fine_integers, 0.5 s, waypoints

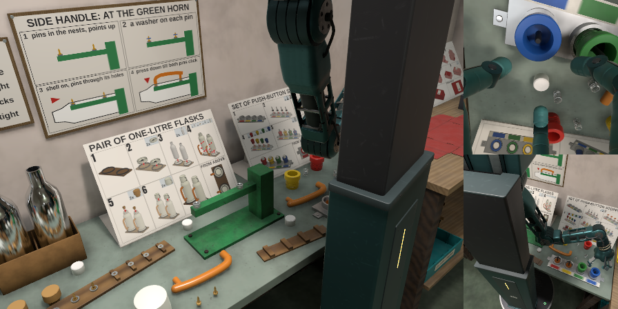R 87 -458 851, 0 -1 -100, 45 89 -1, 70, tips 0 -43 153, 38 22 153, -38 22 153. Base. Camera -327 627 1391, 63 -64 -44, -73 -68 -5
8660,-45801,85053,7338,30497,-115,7027,0,-4298,15256,3796,2192,15275,-3767,2175,15293,0,0,0

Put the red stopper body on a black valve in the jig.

26211,-42554,82623,4046,31091,20,7454,0,-4598,15256,4035,2310,15271,-3993,2286,15289,-8,0,-1
